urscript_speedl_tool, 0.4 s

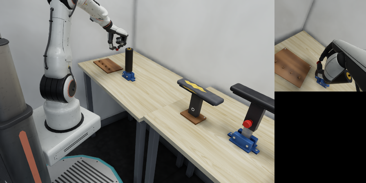R -112 527 1364, 3 100 4, 75 -5 65, 2, tips 25 50 155, 26 82 157, 9 64 89, -14 60 80, -31 60 72. Base. Camera 1424, 2 53 85, 100 -4 0

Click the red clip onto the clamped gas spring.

speedl(in_tool([-0.167, 0.004, -0.149, 0.00, 0.00, 0.00]), a=5)
rq_move(255)
set_thumb([0.000, 0.000, 0.000])
set_index([0.000, 0.000, 0.000])
set_middle([0.000, 0.000, 0.000])
set_ring([0.000, 0.000, 0.000])
set_little([0.000, 0.000, 0.000])
set_base([0.000, 0.000, 0.000])
